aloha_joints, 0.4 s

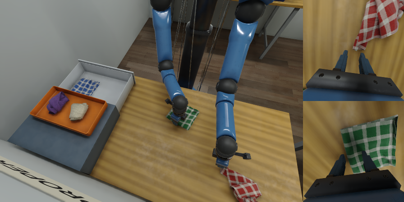R joints -30 24 84 5 -110 -41, 490 42 34, -8 4 -100, -95 30 9, 51. L joints 4 39 62 -15 -99 -100, 655 315 61, 1 25 -97, 100 -6 -1, 36. Torso joints 649. Base. Camera 909 60 885, -49 -22 -84, -35 94 -4
[0.074, 0.677, 1.084, -0.257, -1.726, -1.749, 0.39, -0.526, 0.416, 1.461, 0.084, -1.925, -0.715, 0.54, 0.649, 0.000, 0.000, 0.000]

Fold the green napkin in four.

[0.169, 0.702, 1.011, -0.067, -1.698, -1.808, 0.32, -0.526, 0.416, 1.461, 0.084, -1.925, -0.716, 0.54, 0.649, 0.000, 0.000, 0.001]
